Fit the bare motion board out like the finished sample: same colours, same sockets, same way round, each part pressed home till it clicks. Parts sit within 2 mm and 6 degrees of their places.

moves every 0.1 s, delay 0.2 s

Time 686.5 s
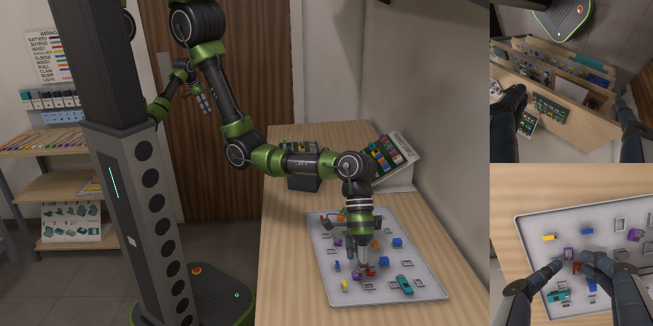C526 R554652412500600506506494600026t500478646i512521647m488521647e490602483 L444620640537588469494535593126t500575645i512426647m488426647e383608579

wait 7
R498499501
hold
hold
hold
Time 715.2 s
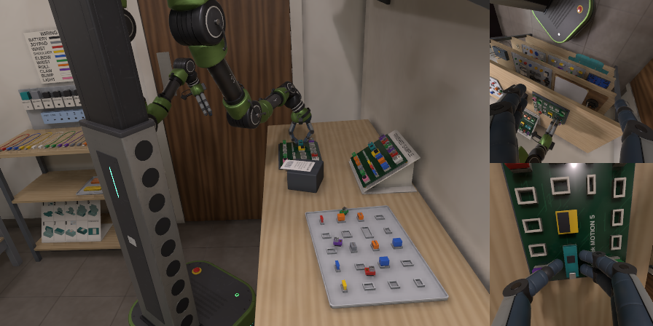C526 R548657617495600498400495507024t500479645i512520647m488520646e489595545 L444620640537588469494535593126t500575645i512426647m488426647e383608578

R500478499e500479501 L499479499e501479501
R499472499e500475501 L499472499e502475503
R499468499e500474501 L499468499e502474504
R499470499e500474501 L500470499e502474503
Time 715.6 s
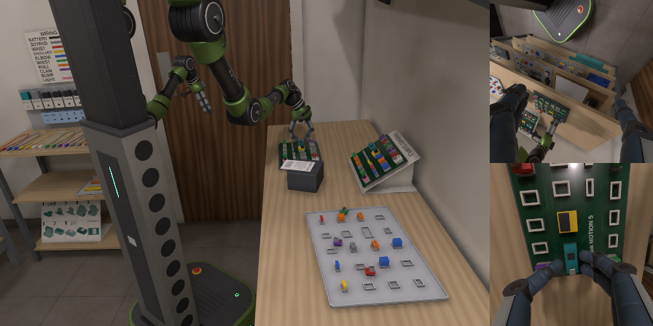C526 R548653617495600498400495507024t500479645i512520647m488520646e489592545 L444617640537588469494536593126t500575645i512426647m488426647e383605579

R500473499e501474501 L500473499e501474502
R500475499e501474501 L500475499e501474501
R500475499e501474501 L499475499e501474501
R500473499e501474501 L499474499e501474501
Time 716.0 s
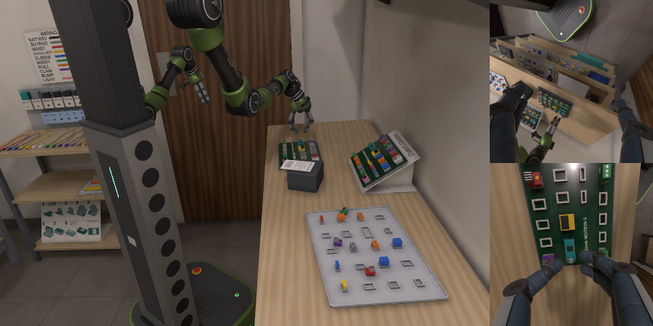C526 R548643617495600498400495507024t500479645i512520647m488520646e489583545 L444606640537588469494535593126t500575645i512426647m488426647e383596579

R499473499e501474501 L499473499e501474501
R499474499e501474501 L500474499e501474501
R499474499e501474501 L500474499e501474501
R500476499e501474501 L500476499e500474500
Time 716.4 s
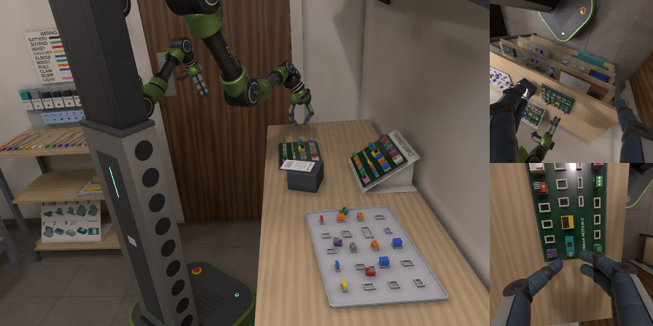C526 R548634617495600498400495507024t500479645i512520647m488520646e489574545 L444597640537588469494535593126t500575645i512426647m488426647e383587579

R500480499e501473501 L499480499e499474498
R500488499e501481501 L499488499e499482498
hold
hold
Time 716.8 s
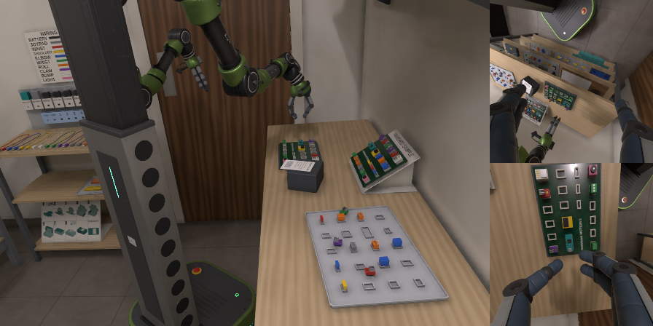C526 R548625617495600498400495507024t500479645i512520647m488520646e489565545 L444589640537588469494535593126t500575645i512426647m488426647e383578579

hold
R500499497500501500500
R499500493500504500500
R499501481500510500500
